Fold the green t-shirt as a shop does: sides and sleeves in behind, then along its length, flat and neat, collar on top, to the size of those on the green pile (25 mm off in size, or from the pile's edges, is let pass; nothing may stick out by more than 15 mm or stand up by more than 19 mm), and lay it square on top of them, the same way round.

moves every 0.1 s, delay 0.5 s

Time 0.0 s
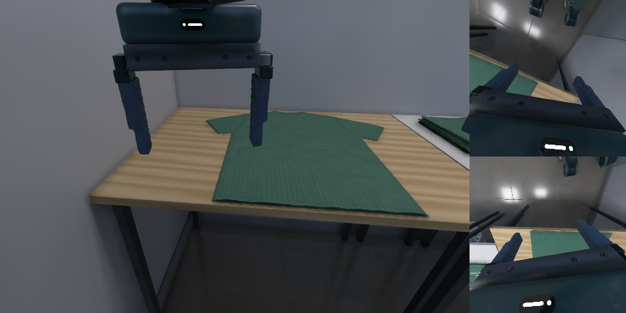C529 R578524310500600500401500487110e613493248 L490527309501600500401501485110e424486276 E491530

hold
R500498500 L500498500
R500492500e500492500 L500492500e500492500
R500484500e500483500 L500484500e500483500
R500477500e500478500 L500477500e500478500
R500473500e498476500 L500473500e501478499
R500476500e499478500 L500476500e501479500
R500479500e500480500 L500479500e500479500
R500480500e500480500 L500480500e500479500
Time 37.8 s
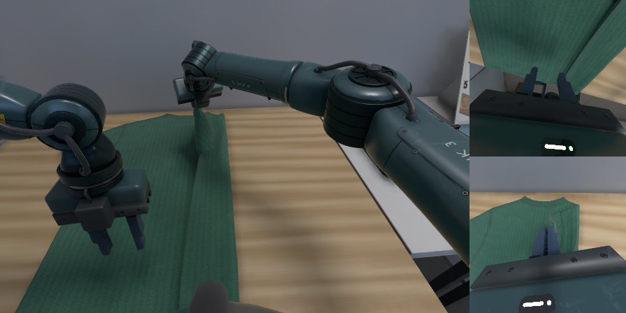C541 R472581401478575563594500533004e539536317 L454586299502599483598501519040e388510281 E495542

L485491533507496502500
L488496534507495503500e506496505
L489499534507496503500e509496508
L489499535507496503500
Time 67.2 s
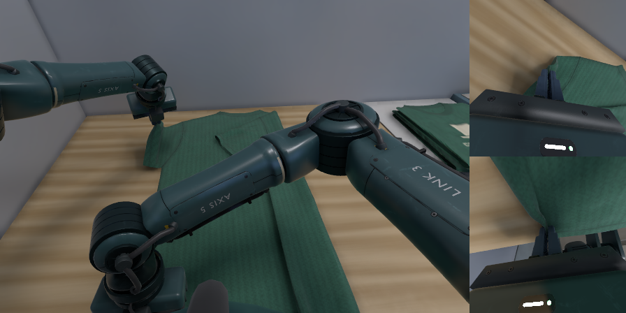C541 R469612272503596474600500508004e535547315 L442593399477585548590500543004e422530307 E495542

R501499500 L518483502502506501500
R506495500499500501500 L517485502502505501500
R511491501499500503500 L516487502501505500500
R514490502498500504500 L515488501501505500500
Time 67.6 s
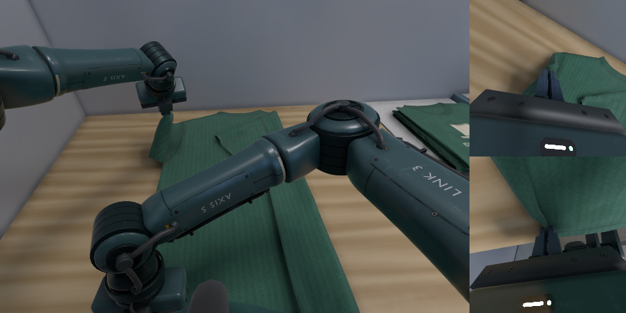C541 R469612272503596474600499508004e535547315 L450586400481583552594500534004e425526306 E495542

R514490501498500504500 L514488501501504500500
R513489501498499503500 L515488502501504500500
R513489502499499503500 L515488502501505500500
R514489502499500504500 L514488501501505500500
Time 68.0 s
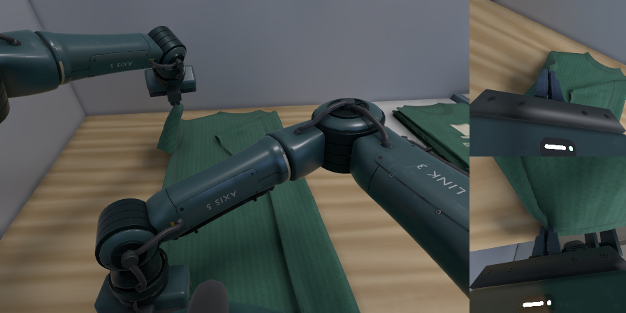C541 R471610272501596473600501508004e537546316 L458578401485582555596500527004e428523307 E495542

R514489501498500504500 L514488501501505500500
R513490501498500503500 L515489502501505500500
R513490501498500503500 L515489502502504500500
R514489501498500503500 L514488502502504500500
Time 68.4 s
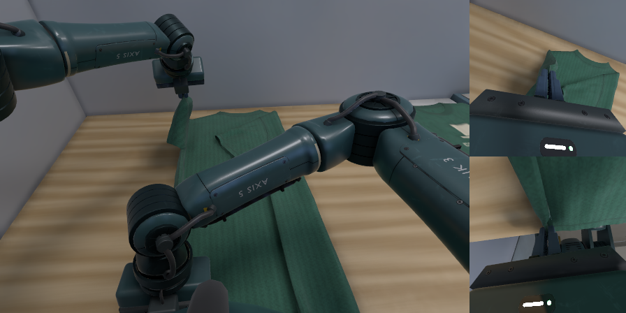C541 R478605273496596471599507509004e548544318 L466573401489581558598500519004e431520307 E495542

R514490501498500504500 L514489501501505501500
R514498501499500504500 L515496501501506501500
R514505501499500505500 L515504501501506500500
R514508501498500505500 L515509501502506499500
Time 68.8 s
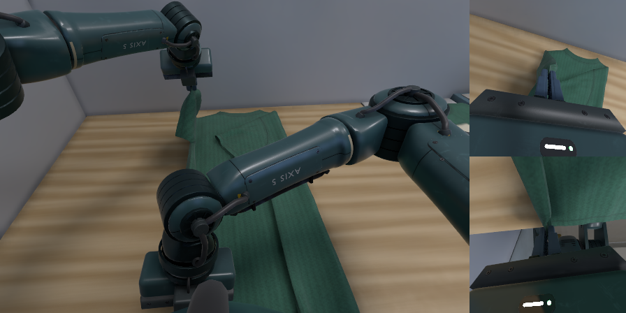C542 R484600273490594469599513509004e558543318 L472567402493580560599499512004e434519306 E495542

R514509501498499505500 L515509501502506500500
R514509501499499505500 L515509501501506500500
R515509502499500505500 L515509501501506500500
R515510501499500505500 L515511501502506500500
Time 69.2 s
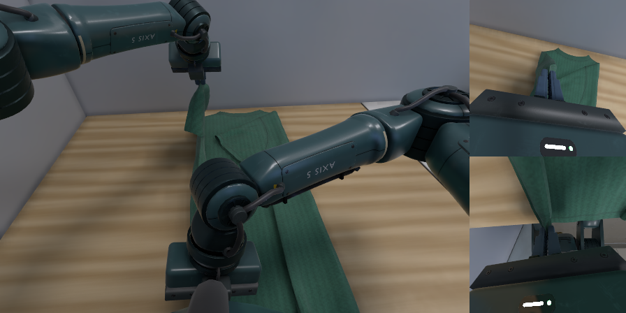C541 R490599274484593467598520508004e569544317 L478565402497579561600500504004e437519307 E495542

R514511501499500504500 L516512502502506500500
R513512501499500503500 L516514501501506500500
R514512502499499503500 L515513502502505500500
R514512502499499504500 L515513502502505500500
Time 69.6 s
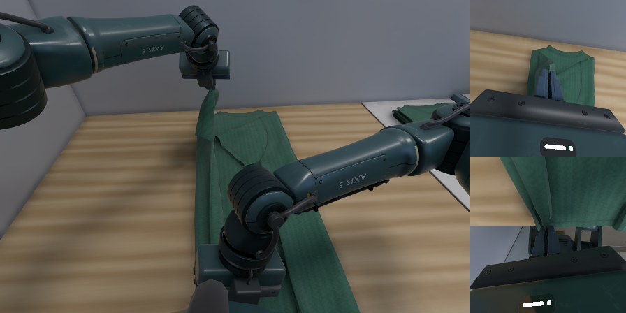C541 R495602274478591465596527509004e578547314 L484569402502578563600500497004e438521307 E495542

R513511501499500504500 L515512501501505499500
R508507500499500502500 L509507500501503499500
L502502500
hold
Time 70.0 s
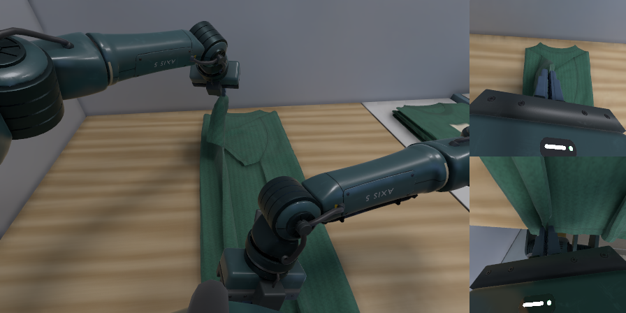C541 R501607274472589464594533508004e588551309 L491574403508576564599500488004e441525308 E495542

hold
hold
hold
hold
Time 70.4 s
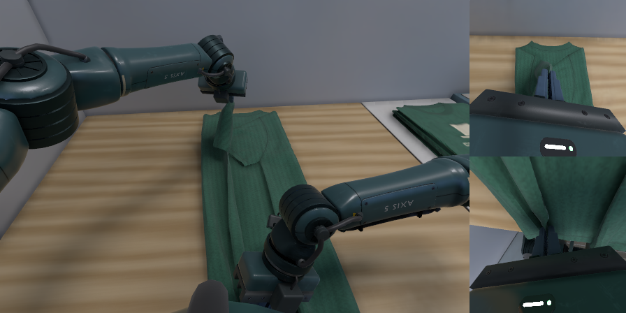C541 R506610275468587463592537508004e597553304 L496578403512575565598500482004e443528308 E495542

hold
R501500501500500496510
R501499501501500491512
R500498500502500490500
R500498500501500490508
R501498501501500490500
R502498501501500490500
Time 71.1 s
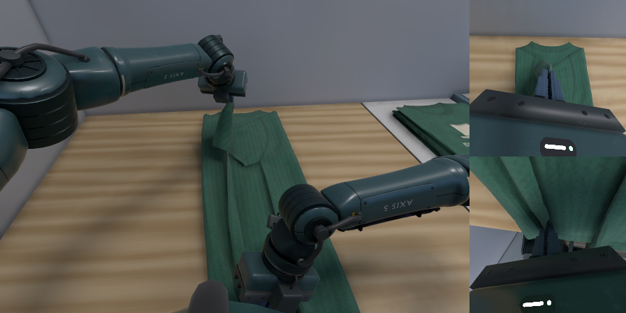C541 R506610275471588463593535508008e595553305 L496578403512575566598500483004e443528308 E495542

R506498500501500492500
R511499501501500494500
R513500501500500495500
R513500501500500496503
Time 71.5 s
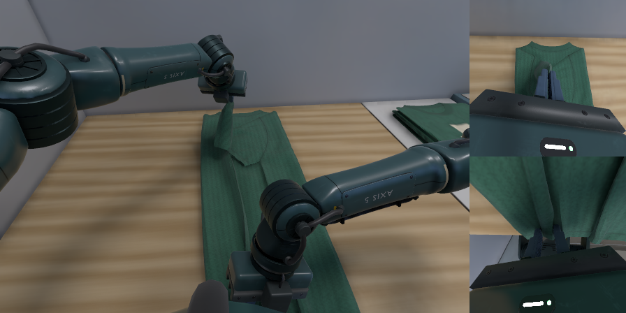C541 R506610275483592464597521509024e589551309 L496578403512575566598500483004e443528308 E495542

R514500501501500496500
R514500501501500495500
R513500502500500495500
R512499503500500496505e504491499
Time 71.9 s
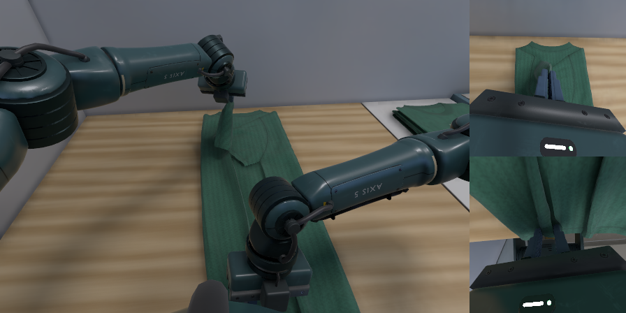C541 R509609275494593465599510509024e585548311 L496578403512575566598500483004e443528308 E495542

R509490507e506487498
R505481510500500499504e507486498 L500500500
R503477512e505486498
R503477513500500500504e506488497
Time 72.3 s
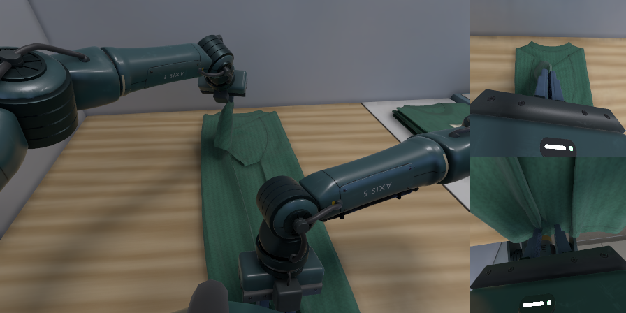C541 R516609276501594465600502509027e588547310 L496578403512575566598500483004e443528308 E495542

R504476513
R503478512
R502487507
R500496503
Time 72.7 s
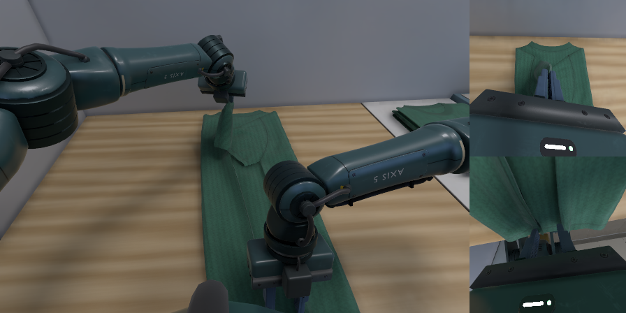C541 R519602280503594466600500509036e591541309 L496578403512575566598500483004e443528308 E495542

hold
hold
hold
hold
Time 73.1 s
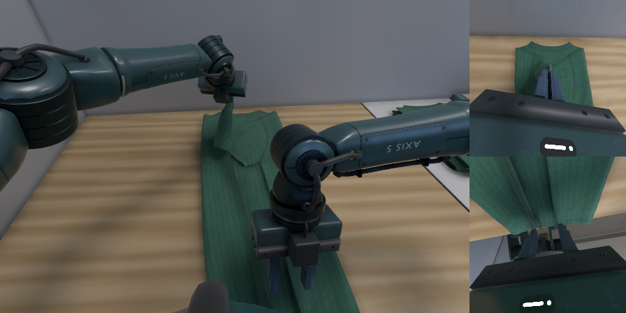C541 R520594284502594466600501509040e593537308 L496579403512575566598500483004e443528309 E495542

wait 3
L499500500
L498500500 B500498500
L496500500 B500496500
L495500500 B500495500
L494500500 B500493500
L492500499 B500491501
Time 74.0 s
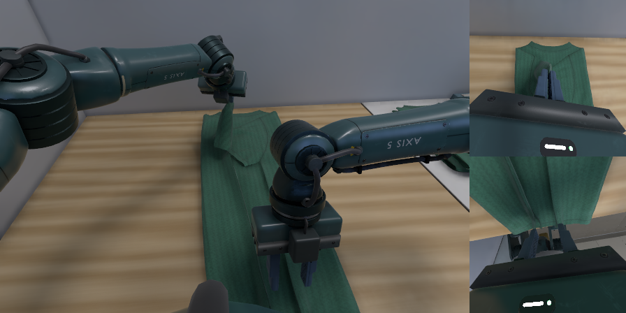C541 R520594285502594466600501509040e593536308 L496579403512575565598500483004e443528308 E495542

L491500499 B500490501
L489500499 B500489501
L488500499 B500487500
L487500499 B500486500
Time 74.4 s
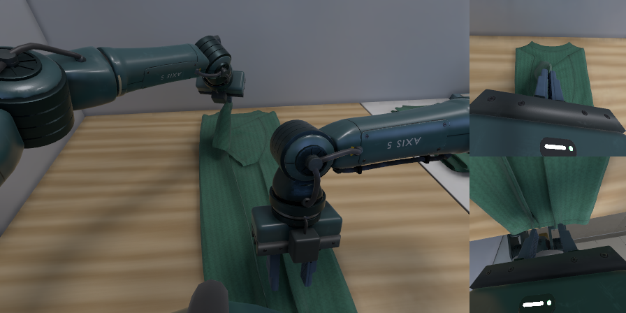C541 R520594285502594466600501509040e593536308 L494579403512575566598500483004e442528308 E495542

L487500499e489495498 B500485501
L485500499500501500500e488494498 B500485501
R500500499 L485500499 B500484501
L485500498 B500484500
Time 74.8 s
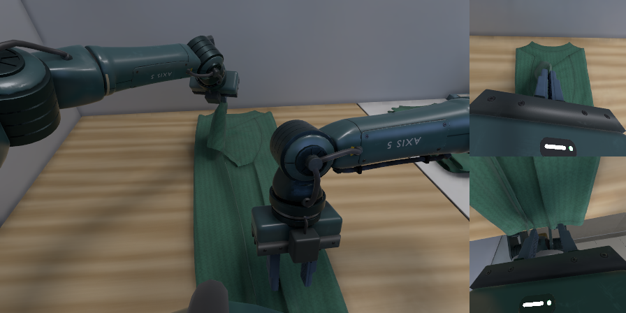C541 R520594285502594466600501509040e593536308 L490579403512575566598500483004e438527308 E495542

L485500498 B499484501
L485500499 B499484501
L485500499 B500485501
L487500499 B500485500
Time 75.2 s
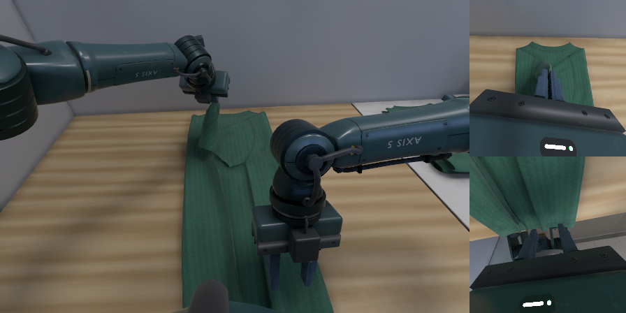C541 R520593285502594466600501509040e593536308 L484578403512574566598500482004e432525308 E495542

L487500499 B500486500
R500500500 L488500499 B500487501
L488500499 B500488501
L490501499 B500489501
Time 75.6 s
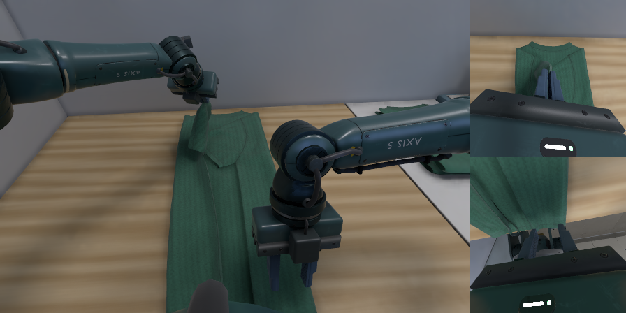C541 R520594284502594466600501509040e593536308 L477578402512574566598500482004e427524307 E495542

L492500499 B500491500
L493499500 B500492500
L494500500 B500494500
L496500500 B500496500
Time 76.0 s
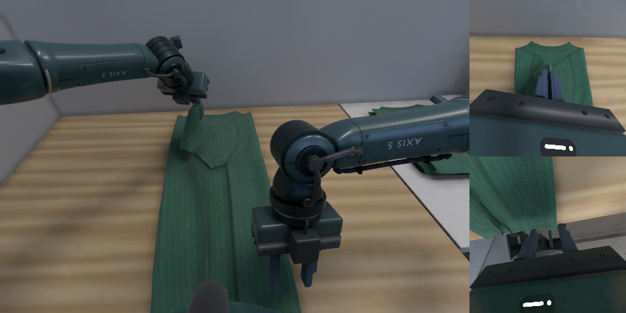C541 R520594284502594466600501509040e593536308 L471578402512574566598500482004e422524306 E495542

B500497500
L499500500
hold
hold
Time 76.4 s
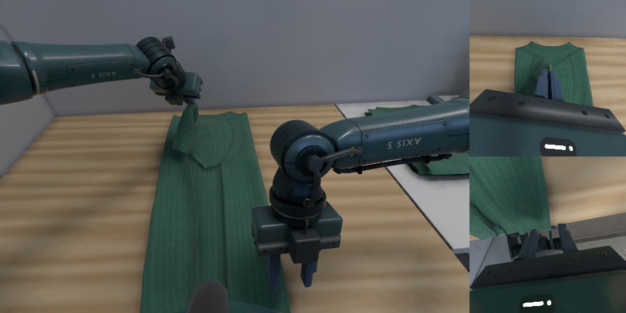C541 R520594284502594466600501509040e593536308 L468578402512575566598500482004e419524305 E495542

hold
L508507500500501500500
L515513501500502501500
L518516501501503501500
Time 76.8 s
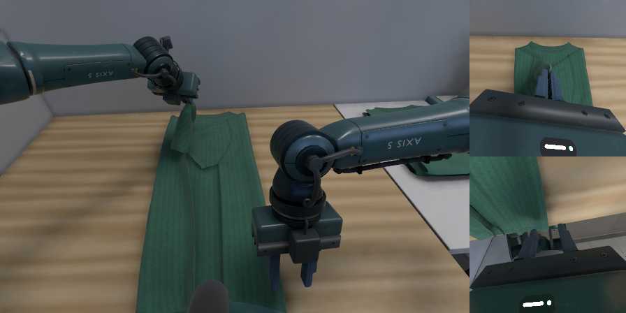C541 R520594284502594466600501509040e593536308 L467578402512575566598500482004e418524304 E495542

L518516501501503501500
L517516501501503501500
L518516501501503501500
L518515501501503501500
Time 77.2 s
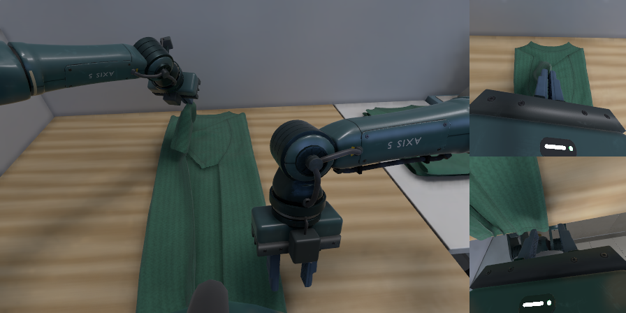C541 R520594284502594466600501509040e593536308 L469580402513575565598500481004e420525305 E495542

L517515500500503501500
L518516500500503501500
L518516501500503501500
L518517501500503502500
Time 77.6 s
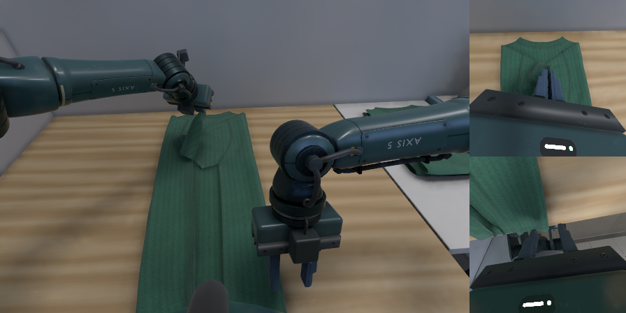C541 R520594284502594466600501509040e593536308 L476587402514574566597502477004e426530307 E495542

L518517501
L519517501500502501500
L518517501500503501500
L518516501500503501500
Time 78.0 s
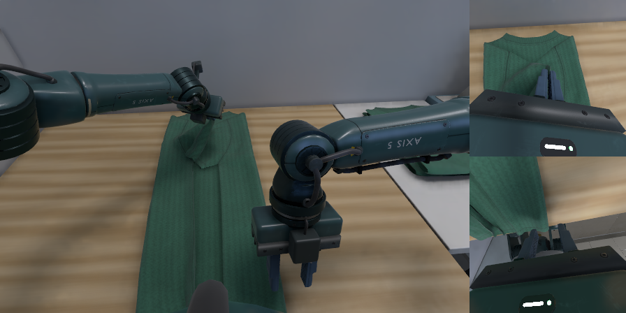C541 R520594284503594466600501509040e593536308 L485594402516574565596503472004e433535309 E495542

L517515501500502501500
L511510500
hold
hold
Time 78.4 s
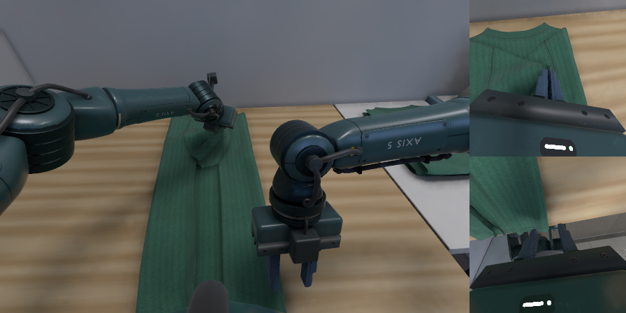C541 R520594284503594466600501509040e593536308 L491601403517575564595505470004e439539309 E495542

hold
hold
L501500501500501499510
L501500501500503497511
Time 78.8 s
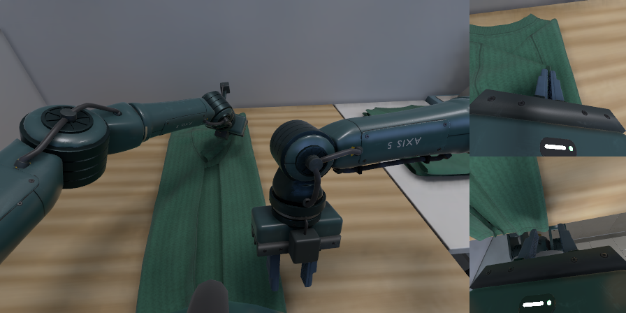C541 R520594284502594466600501509040e593536308 L498607403517575564594506467004e447545309 E495542

L500500500500503497500
L501500500500503497507
L502500500500503497500
L501500499500503497500
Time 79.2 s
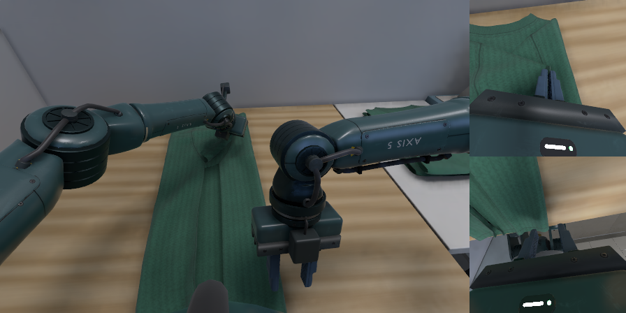C541 R520594284502594466600501509040e593536308 L498607403518575564594506467006e447545309 E495542

L507500496500503498500
L512500494
L515499493500502500500
L515498493500502500503
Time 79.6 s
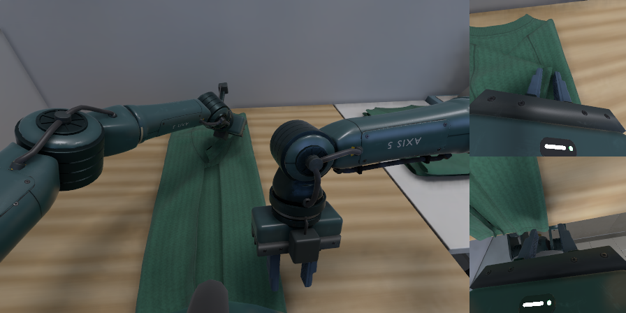C541 R520594284502594466600501509040e593536308 L499607403525574563592502462022e444546309 E495542

L514498493
L512497492
L504490488498497501500
L494482483496493501505
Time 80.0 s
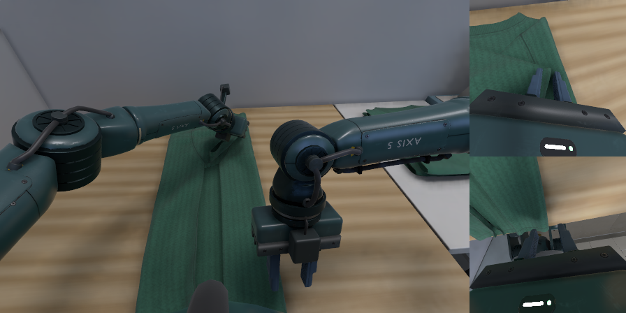C541 R520594284502594466600501509040e593536308 L502607401528573562591500459022e444546309 E495542

L489478481495491501500
L489479481495491501504e487472499
L489479481495491502500e490473498
L489478481495491502503e491475497
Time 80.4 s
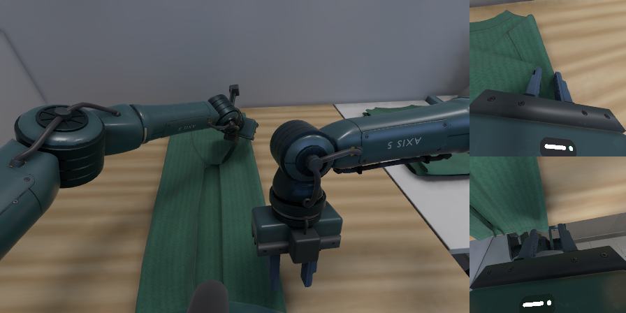C541 R520594284502594466600501509040e593536308 L508606397528574562591500458025e446544309 E495542

L490478481495491501500e492478497
L490478481494491501503e493478496
L490478481494491502500
L491480482495492502500
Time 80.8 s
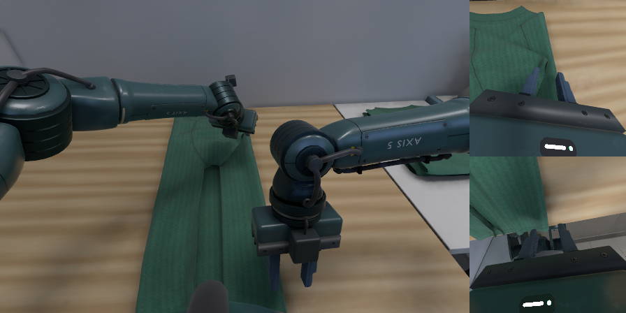C541 R520594284502594466600501509040e593536308 L503595388518579559596499472034e439530309 E495542

L494488489497495501500
L498496496499498500500
hold
hold
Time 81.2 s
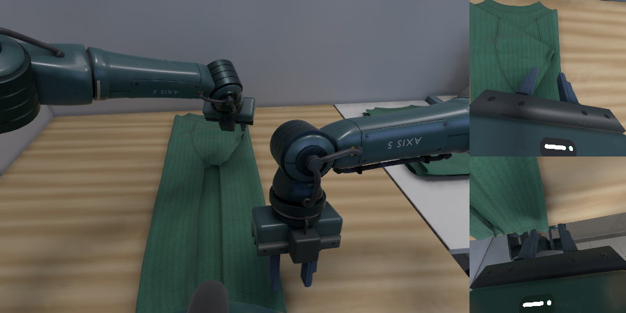C541 R520594284502594466600501509040e593536308 L499587381510583555599499484040e436523307 E495542

hold
B494500500
B484501500
B472502500
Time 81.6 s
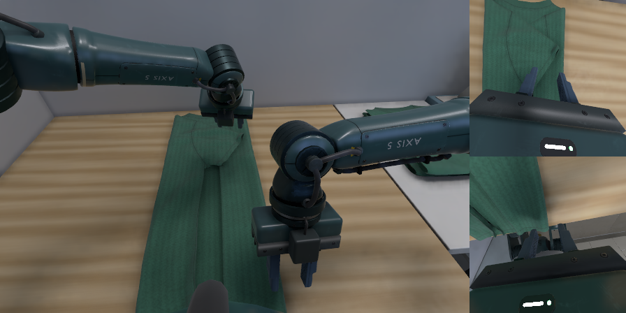C542 R520594284502594466600501509040e593536308 L497582377505585553600500491040e434517306 E495542

B461502501
B451503501
B444503501
B439504500
B437504501
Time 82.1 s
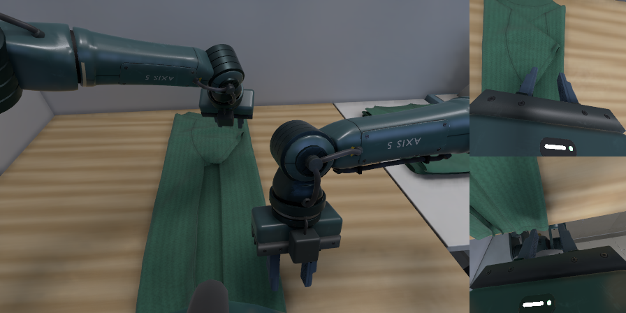C542 R520594284502594465600501509040e593536307 L497583377505585552600500490040e434517305 E495542

B436504501
B437503501
B440503501
B446503501
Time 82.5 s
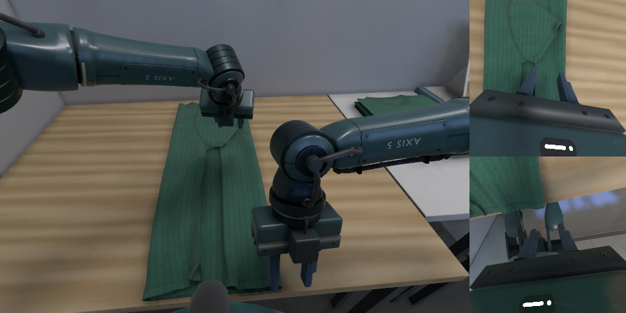C542 R520594284502594466600501509040e593536308 L497582377505585553600500490040e434517306 E495542

B453503500
B462503500
B473502500
B484501500
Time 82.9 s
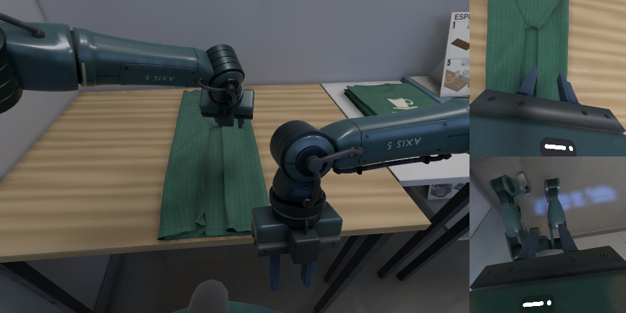C541 R520594284503594466600501509040e593536308 L497582377505585553600500490040e434517306 E495542

hold
hold
R500500508503495501504 L494501496500503503504 B500500500
R500499515507490501507 L487500490500507506507
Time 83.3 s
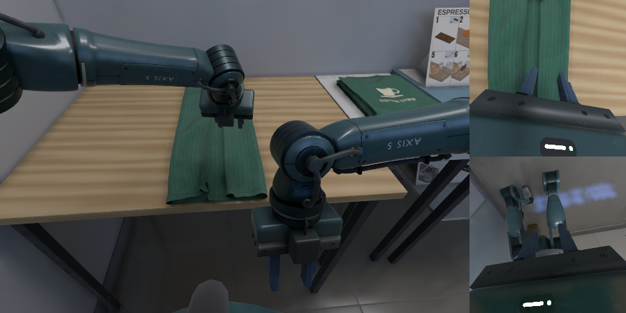C541 R520594285502594466600501509040e593536308 L497582377505585553600500490040e434517307 E495542

R500498517509488501500 L484499488500508507500
R500499518509488501504 L485500489500508506504
R501500519509488502500 L485501489500508506500
R501499518509488502504 L485500488500508507504
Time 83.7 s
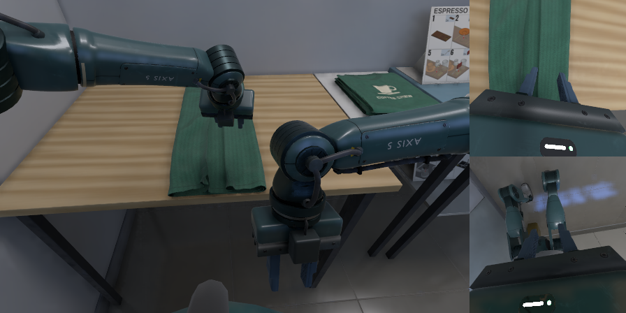C541 R520594284502594466600501509040e593536308 L497582377505585553600500490040e434517306 E495542

R501499518509488501500 L485499489500508507500
R500499518509488501504 L485500489500508507504
R500499518508488502500 L485500489499508507500
R501499518508488502503 L486500489499508507503
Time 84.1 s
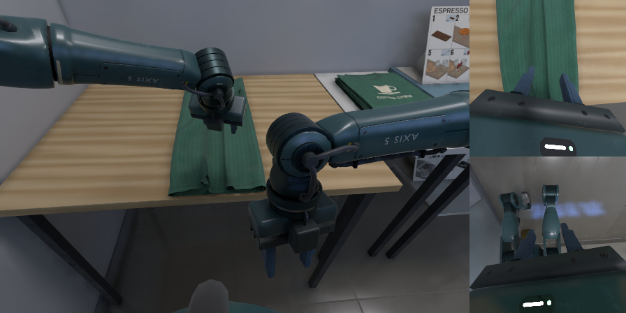C542 R520593292506598480596500527051e592534308 L490583372503585553597510478051e426514304 E495542

R501499518509488502500 L485501489500508507500
R500499518509488501504 L485501488500508507504
R500499518509488501500 L485500488500508507500
R500499518509489502504 L485500489500508506504
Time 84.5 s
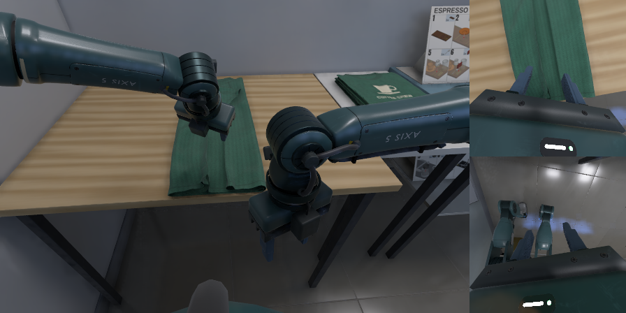C542 R521593300506600494590498545059e592533308 L483582367500585553592520466059e421511302 E495542

R501499518509489502500 L485500489500508506500e490492492
R500500517509488501500 L486500489500508507500
R498501515508488500500 L491502490501509506500
R495503514508488499500 L496505492502510505500
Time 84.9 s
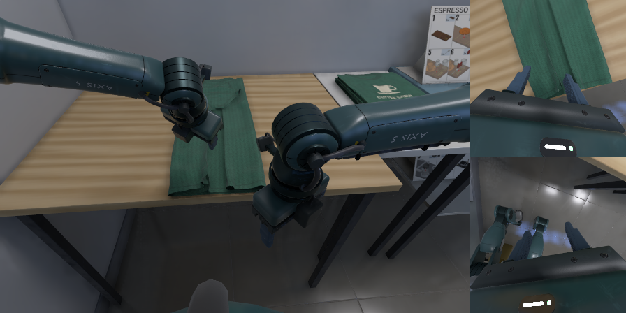C541 R521593308503600508580493560066e594532307 L477582362498585553584530455066e415509299 E495542

R494504514509488498500 L498506494503511505500
R494504513509488498503 L499505494504511505503
R494504512509487498500e495498502 L499505493504511505500
R494504512509487498500 L498505493503511504500
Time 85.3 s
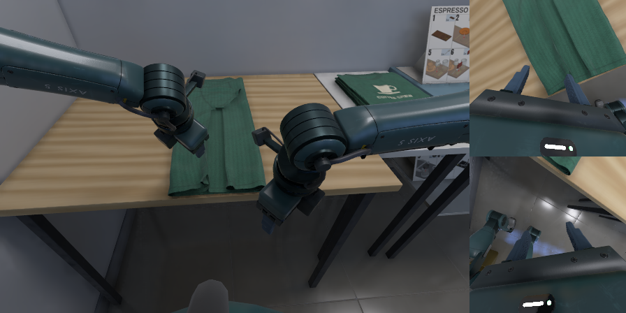C541 R521592316499598521568485572070e596532306 L471582357496584554574538445070e411506296 E495542

R495503513509488498500 L498505493503511504500
R494504513509488498500 L499505493503510505500
R494504513509488498500 L499505493504511505500
R494504513509488498503 L498505493504511504503
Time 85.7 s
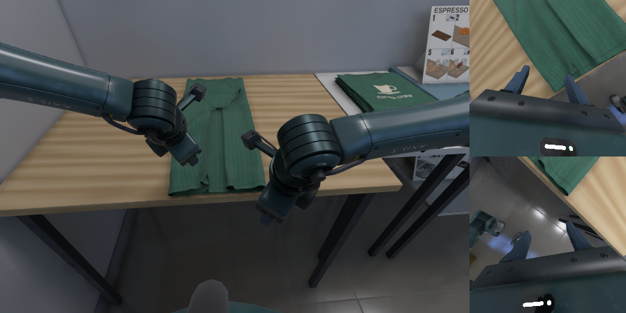C541 R519594321497595532556475579072e595533307 L470585354499582558563545437072e409506295 E495542

R495504512509488498500 L498506493503511504500e490507497
R495504512509487498500 L498506493503511505500e489512498
R494504513509487498500 L499505493503511505500e488510497
R494503513509488498500 L498505493504510505500e488511497
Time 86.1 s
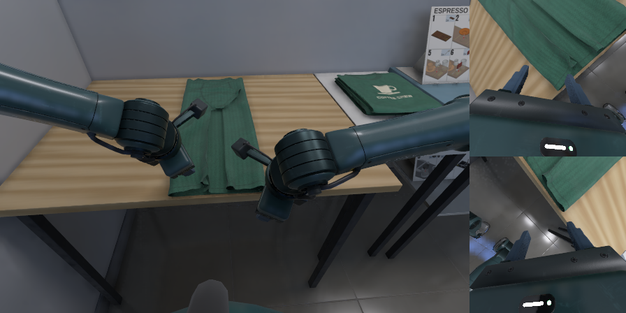C541 R516596328492589545536461584073e594533307 L469587351503578562547554430073e406507294 E495542

R495503513509488498500 L499505493504511505500e486515497
R495504513509488498503 L499505493503511504500e486516496
R494504512509488498500 L498505494503511504503e488511495
R495505512508488498500 L498506494503510504500e489512495
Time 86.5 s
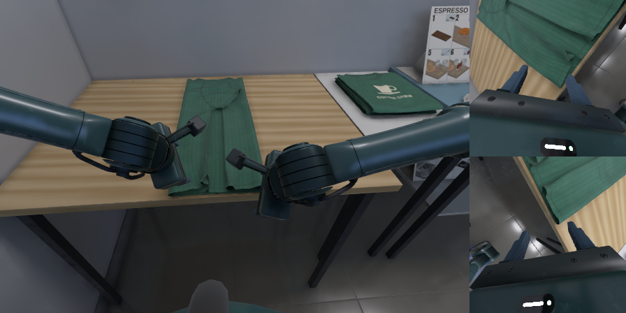C541 R514598333486583553521450584076e594534307 L468589348508576565532560426076e402509293 E495542

R497507510505493499500 L499511496502506503500e491519499
R498509508502498500500 L500517500501502501500
R499511507 L500519502
R500511506 L500519502
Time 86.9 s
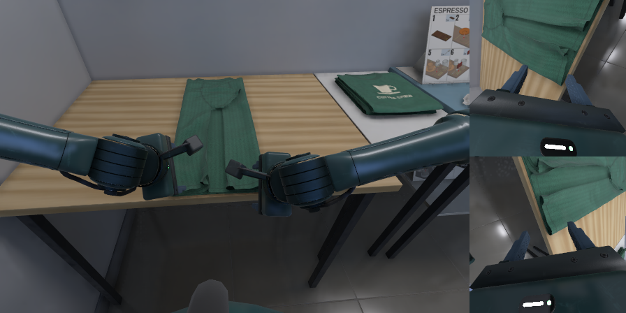C541 R512599339478576561504438578079e595535307 L468592345514573567516565426076e396515291 E495542

R499511507 L500519501e499519503
R499511507 L500519501e496524501
R500511507 L500519502
R499509506 L500518501
